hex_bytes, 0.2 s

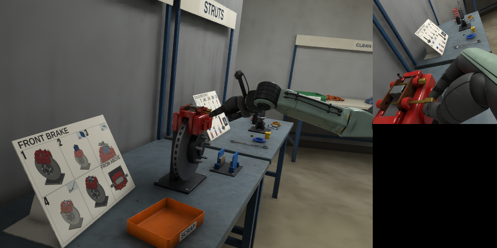R 127 210 1133, -75 53 39, 47 1 88, 0, tips 22 43 149, 22 69 150, 8 54 76, -14 52 67. Base. Camera 1241, 2 22 97, 100 -9 0

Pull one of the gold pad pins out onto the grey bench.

77980D733800800800FFF800800800800800800800800800800800800800800800
